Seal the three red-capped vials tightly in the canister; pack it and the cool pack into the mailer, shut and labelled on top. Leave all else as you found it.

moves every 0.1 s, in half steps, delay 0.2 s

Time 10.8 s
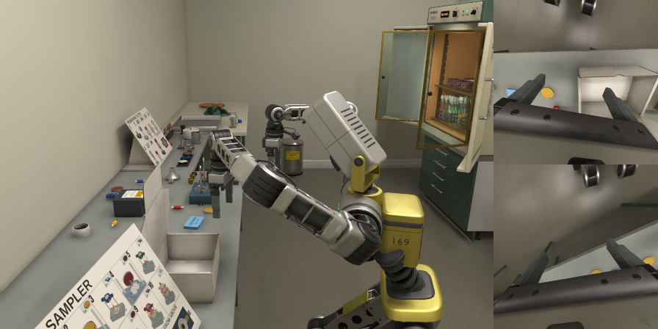C517 R525622632500600500473500404110e595573651 L481625546500600500473500404110e510582481

hold
L479512505500494504500
L447528510500484511500
L426540514501478515500
L419542516502478518500
L419542516503478520500
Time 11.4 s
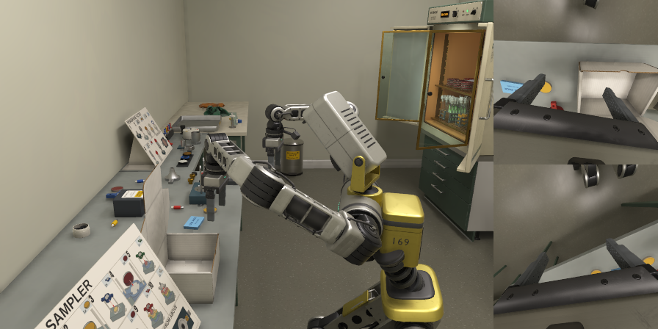C517 R525622632500600500473500404110e595573651 L474629547495600500481499402110e509583483

L419540516504478519500
L442530512503482514500e493512523
L474514505
hold
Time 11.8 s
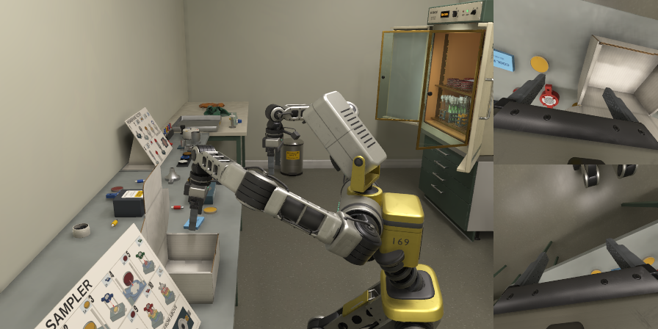C517 R525622632500600500473500404110e595573651 L457638551482598500497499400110e505588489

hold
L498504499
L494528500
L491556501
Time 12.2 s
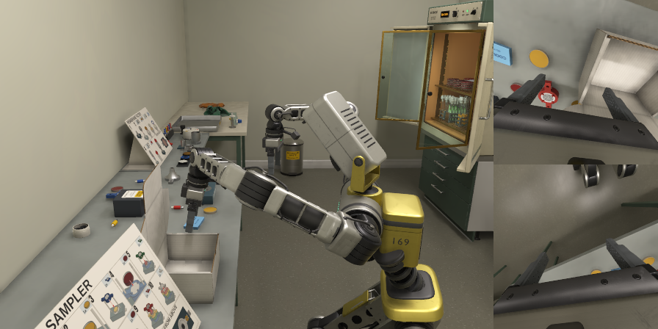C517 R525622632500600500473500404110e595573651 L455639551480598500499500400110e505588491

L489570500
L489566502
L492550514
L495530528
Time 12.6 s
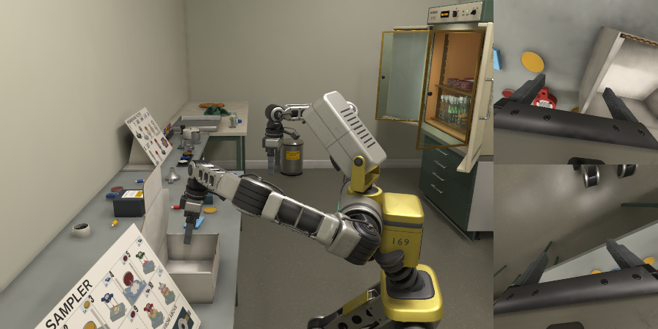C517 R525622632500600500473500404110e595573651 L453650551481598500499500400110e503592490

L499514536
L500504539
L502500539
L501500541
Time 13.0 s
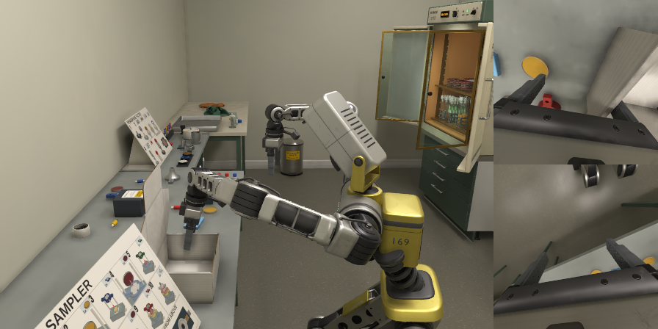C517 R525622632500600500473500404110e595573651 L452656557480598500499500400110e501597495

L501500541
L502496535
L503478514
L507454494
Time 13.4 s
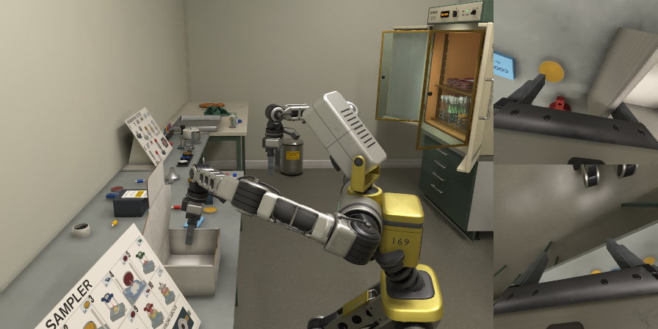C517 R525622632500600500473500404110e595573651 L452656566481598500499500400110e502598504

L513432488e514460486
L519422495e519456495
L522418500
L519424501
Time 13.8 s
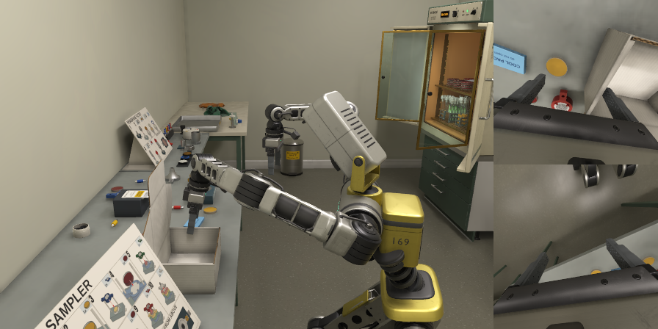C517 R525622632500600500473500404110e595573651 L454645565480598500499500400110e503594505

L511452500
L504484500
hold
hold
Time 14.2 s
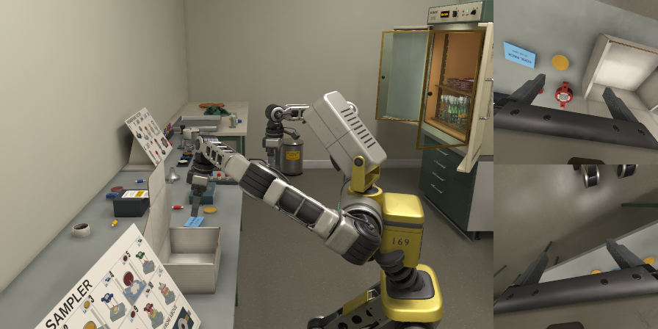C517 R526622632500600500473500404110e595573651 L458632566480598500499500400110e507588505

L500500500
R500494500e500494500 L500494500e501492498
R500482500e500482500 L500484500e501482498
R500470500e500470500 L500472500e501470498
R500462500e500462500 L500462500e501462498
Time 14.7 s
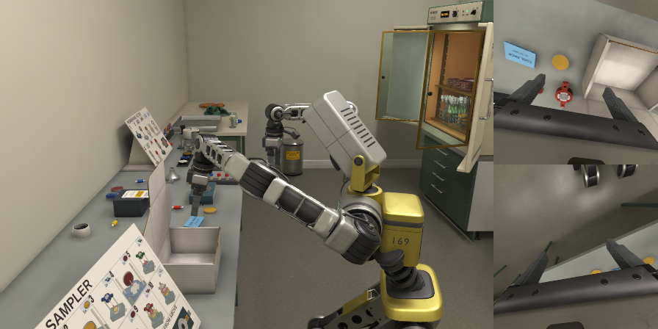C517 R525621632500600500473500404110e595572651 L458631565480598500499500400110e507587505

R500452500e501456498 L500450500e502456501
R500446500e499454497 L500444500e502454501
R500452500e501456498 L500452500e500454500
R500456500e500456500 L500456500e500456500
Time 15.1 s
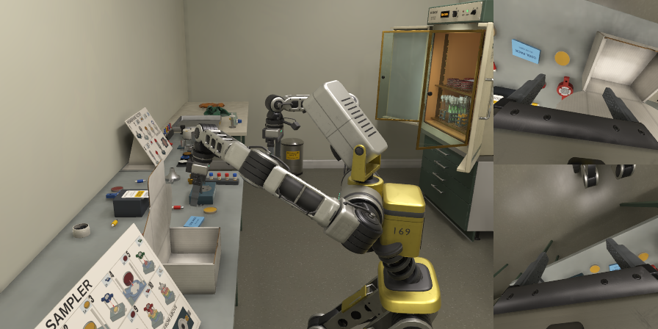C517 R525611632500600500473500404110e595564651 L458622565480598500499500400110e507579505

R500456500e500456500 L500458500e500456500
R500456500e500456500 L500458500e501456498
R500458500e500458500 L500458500e501456498
R500460500e500458500 L500458500e501458498
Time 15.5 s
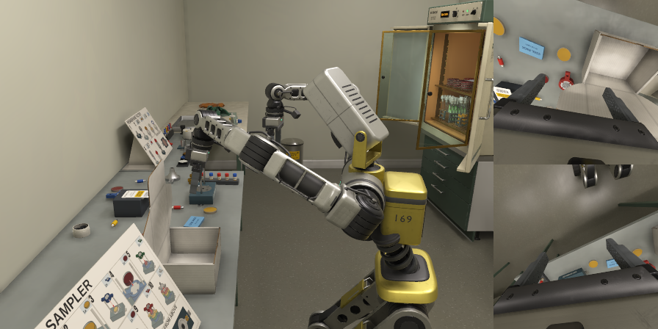C517 R525601632500600500473500404110e595555651 L458612565480598500499500400110e507569505

R500460500e500458500 L500458500e500458500
R500460500e500458500 L500460500e500458500
R500458500e500458500 L500458500e500458500
R500458500e500458500 L500458500e501458498
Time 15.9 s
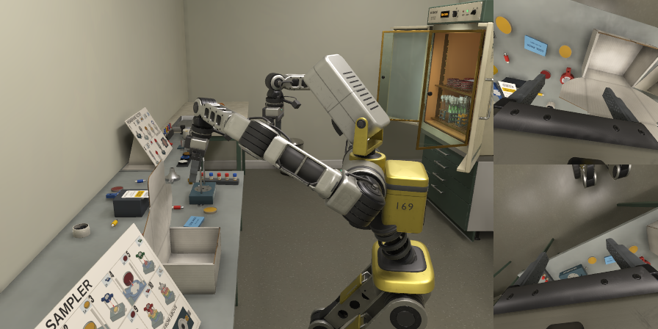C517 R525592632500600500473500404110e595545651 L458603565480598500499500400110e507560505

R500458500e500458500 L500458500e501458498
R500460500e500458500 L500460500e499458497
R500462500e499458502 L500462500e499458497
R500470500e500462504 L500470500e497462497
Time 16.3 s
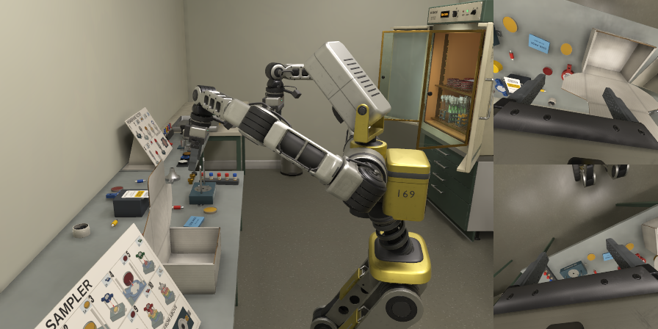C517 R525583632500600500473500404110e595536651 L458593565480598500499500400110e507551505

R500482500e499476502 L500482500e497476497
hold
hold
hold
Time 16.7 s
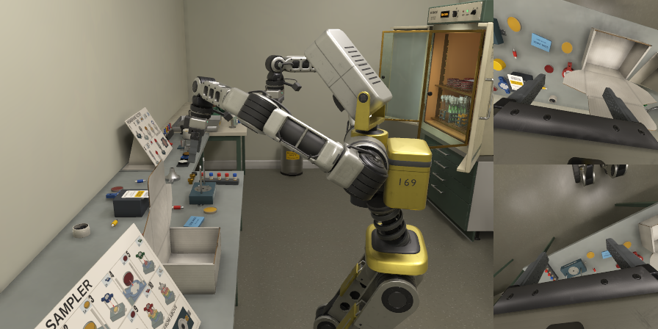C517 R526578632500600500473500404110e595528652 L458588565480598500499500400110e507543505

hold
hold
B500500499
B500500495
B501500487
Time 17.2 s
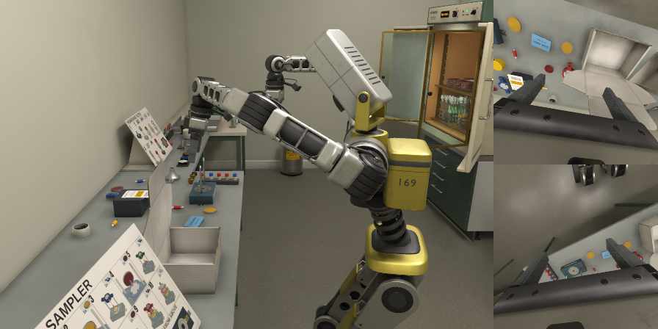C517 R526578632500600500473500404110e595529652 L458588565480598500499500400110e507543505

B501500478
L499500502 B501500470
R502500501 L501500503 B501500463
L501500503 B502500456
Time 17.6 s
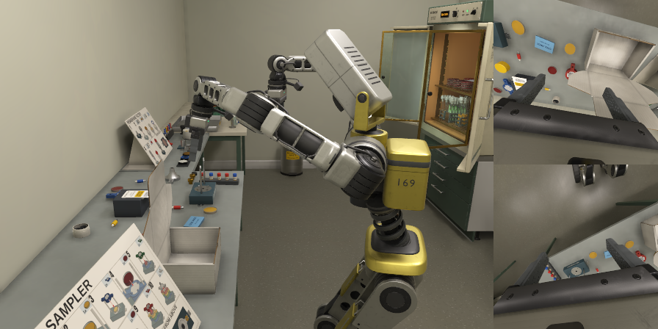C517 R529578635500600500470500405110e599528652 L458588570480598501495500400110e505543508

B502500449
B503500442
R502500501 B503500436
B503500431
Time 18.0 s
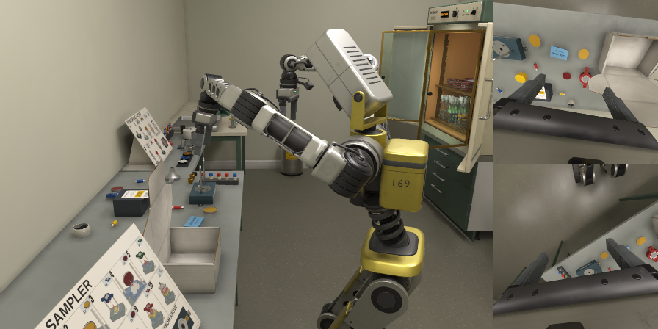C517 R541578643500600500458500409110e612529651 L463588589481598503483500402110e501543521

L501500503 B503500427
B503499424
B503499421
B503500419
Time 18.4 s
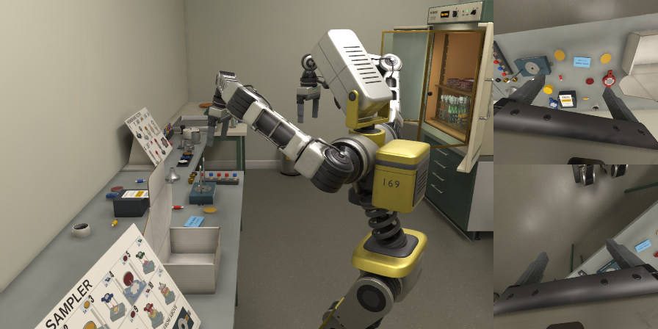C517 R562578653500600500440500420110e633529646 L474588616482598507463500407110e498543542

B504500417
B504500417
B503500417
R502500501 B503500419
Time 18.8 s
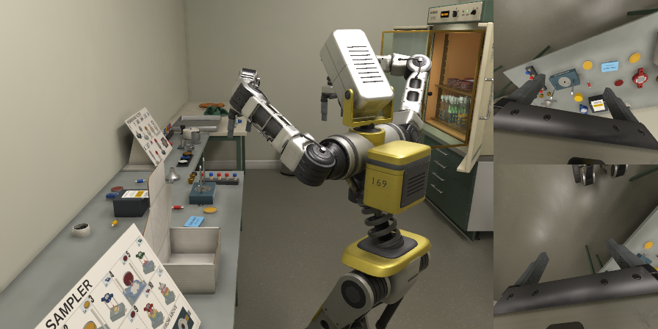C517 R589578659500600500422500437110e657529634 L495588644484598511441500419110e500543566

L501498498 B503499421
B503499424
B503500427
B503500432
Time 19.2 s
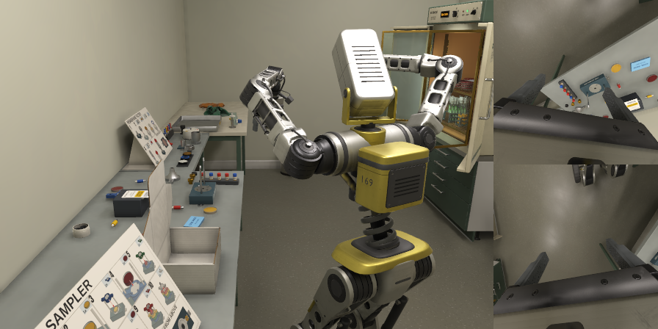C517 R617578658500600500409500458110e676529618 L522588666487598515423500436110e508543590

B503500437
L498500499 B503500443
B502500449
R497498501 B502500456
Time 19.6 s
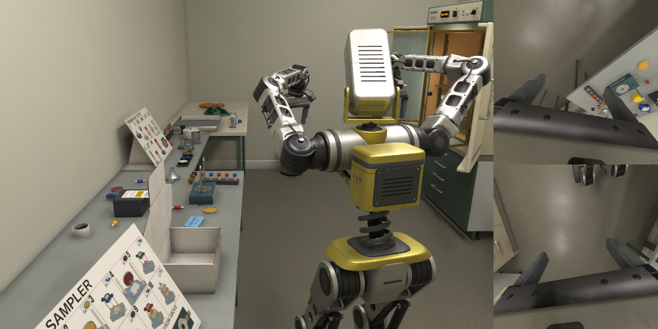C517 R640578652500600500403500477110e690529600 L548588680490598517412500453110e519543608

B501500464
B501500471
R498500499 L497500501 B501500479
B501500488
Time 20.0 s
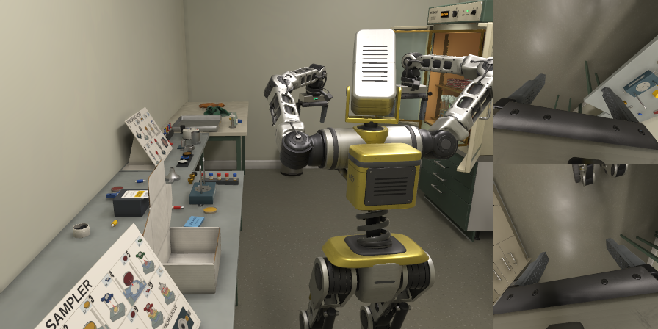C517 R653577645500600500400500491110e696529587 L567588685493598518406500465110e528543618

R497500501 L496500500
B506500505
B515500516
B526501527
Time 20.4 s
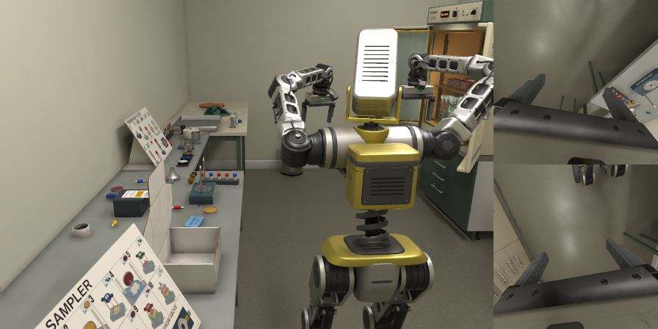C517 R657577643500600500400500495110e697528583 L572588687494598518405500469110e531543621

R498504506 B535501537
R497502503 B544502546
L497502501 B551502554
B557503560
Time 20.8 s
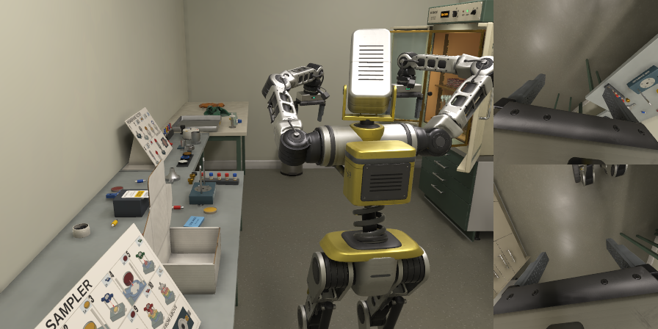C517 R649577657500600500401500488110e693528601 L561588694492598518407500463110e524543626

B562504565
R497500501 L498500499 B566504569
B568504572
B569505572
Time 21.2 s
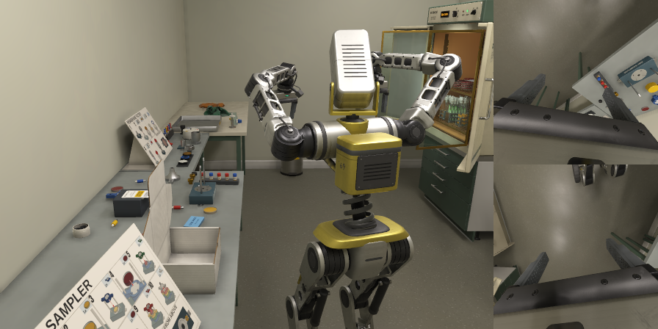C517 R625578690500600500404500471110e679528642 L532588710489598517415500447110e508543636

B568505571
B565504568
B560504564
B555503559
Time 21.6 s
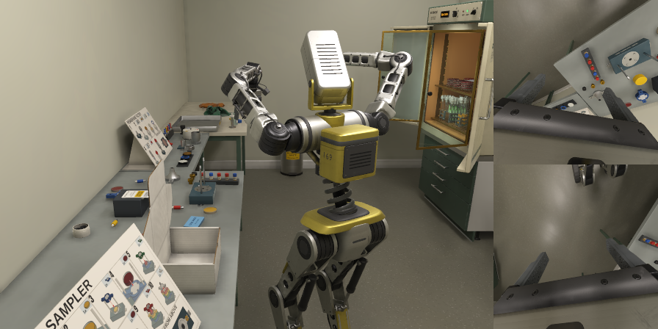C517 R588578723500600499413500451110e651528688 L493588723486598514429500430110e485543645

B548503552
B540502543
L503498499 B532501533
R505498498 B523500523
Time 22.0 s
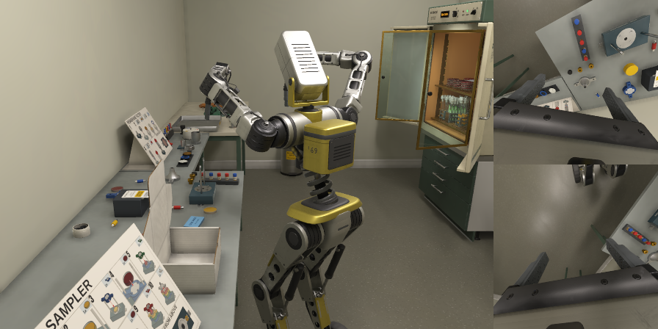C517 R553578743501600499423500436110e621528720 L460588726484598511443500418110e466543648

L504500501 B512500513
hold
hold
L503498499
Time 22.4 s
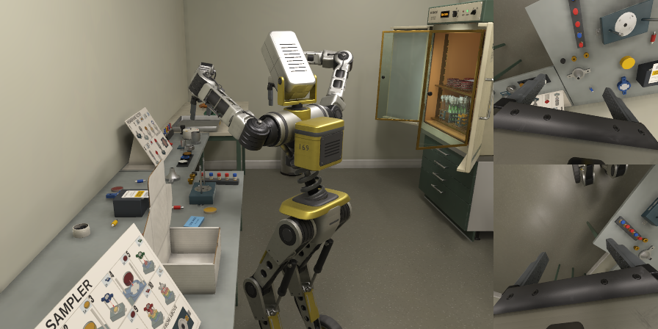C517 R537578751501600499428500430110e607528732 L445588727483598510449500414110e458543649

hold
L499500502
hold
hold
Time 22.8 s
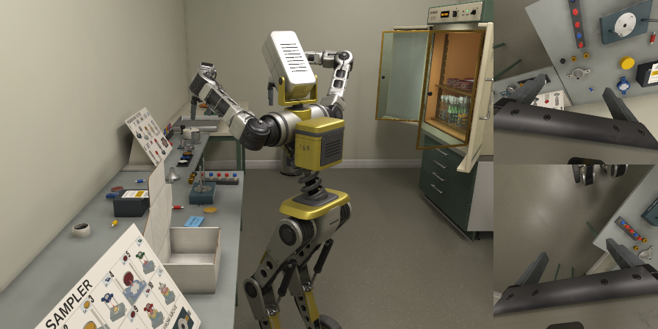C517 R538578750500600500428500430110e608528732 L446588726483598510449500414110e458543649

hold
L482506452499500497500
L464512405496500494500
L454512381497500492500
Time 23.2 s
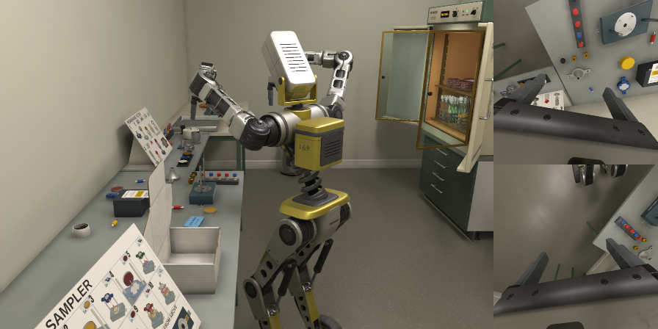C517 R538578750500600500428500430110e608528732 L446588726483598510449500414110e458543649

L455512384497500492500
L459514385495500492500e458504394
L457514385495500492500
L457514385495500492500
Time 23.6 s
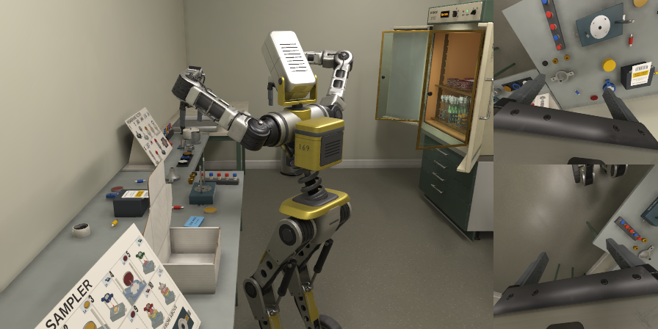C517 R538578750500600500428500430110e608528732 L436591701488599507449500414110e445542628

L457512385494500493500
L458512387494500493500
L458514387494496493500e494526405
L453520389496484494500e500528412
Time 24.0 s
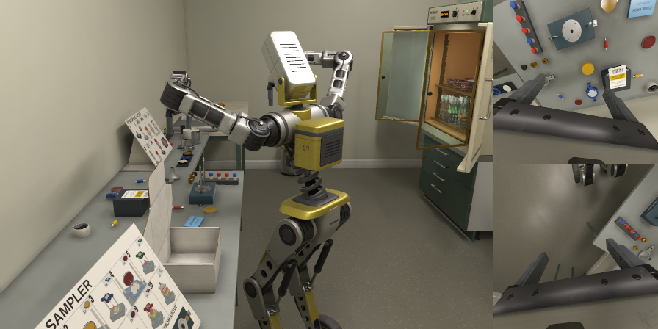C517 R538578750500600500428500430110e608529732 L427594676494600504449500414110e439546605

L449522394494470498472e505530420
L447528404493452502500
L447530420494436504500
L452532436495430507500
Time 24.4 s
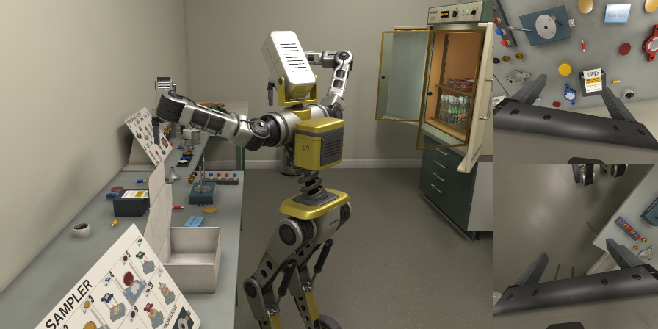C517 R538578750500600500428500430110e608528732 L417598653496600500463499407090e439553586

L456530448495428509500
L458530458496428511500
L461528463498428512500
L464528467499428514500e502508490
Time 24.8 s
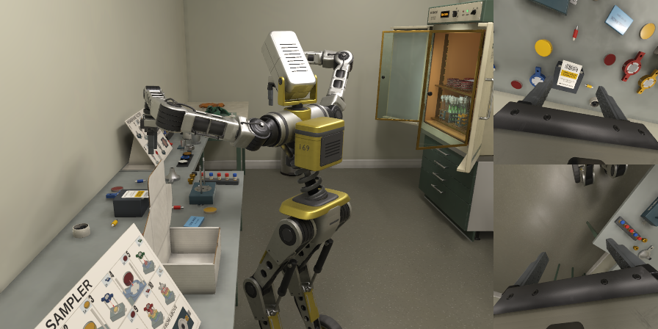C517 R538578750500600500428500430110e608528732 L407605639493600494515495401082e440559578

L465528469501430515500e501508492
L464526471502430516500e498516493
L464528471502430518500
L464528471504430519500
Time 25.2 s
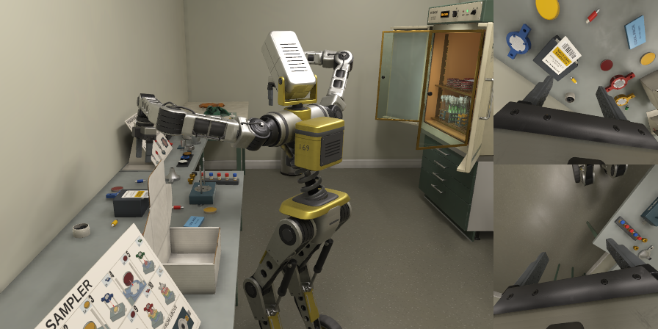C517 R538577750500600500428500430110e608528732 L400610633488599489558498419082e440561575

L466526472505430519500
L465526469505430519500
L464528471507430522500e497522497
L464528471508432523500e497522497
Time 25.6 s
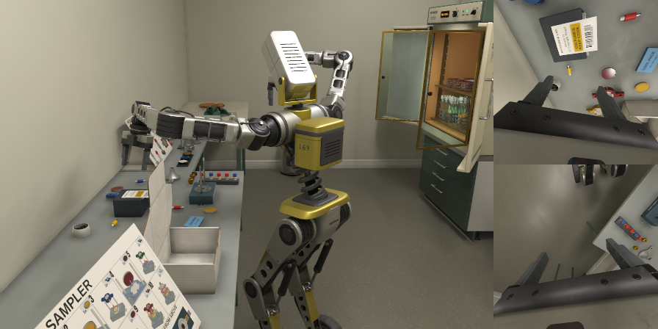C517 R538578750500600500428500430110e608528732 L391617626482597482593511465082e439564574

L465526469508432523500e499512497
L465526469510432525500e498508499
L464526471511432526500
L466528472511432526500
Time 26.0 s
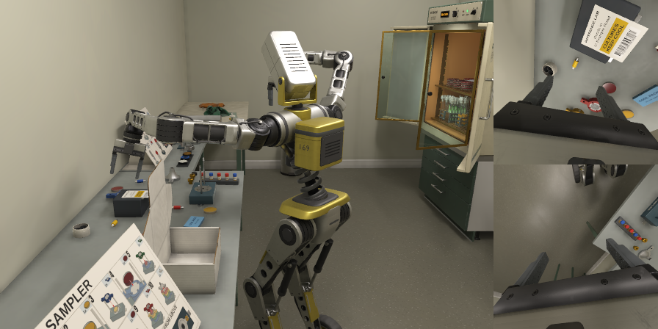C517 R538577750500600500428500430110e608528732 L383623619476594477595528516082e439568574

L464526471511434526500
L464526471513434527500
L464526471514434529500
L464526471514436529500
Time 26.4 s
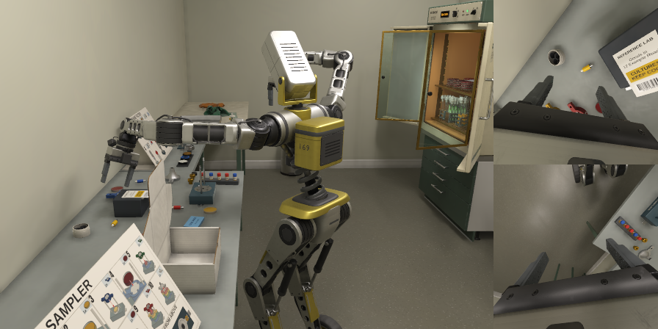C517 R538578750500600500428500430110e608528732 L375629613471592472568540561082e438570574

L466526472516436530500
L466526472517436532500
L465526469517438532500
L465526469519438533500
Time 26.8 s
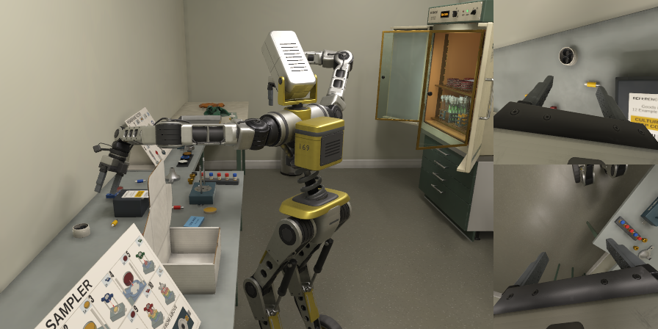C517 R538578750500600500428500430110e608528732 L368635606467588467521541589082e438572575

L464526471519438533500
L466526472520440536500
L466526472520440536500
L464526471522442537500
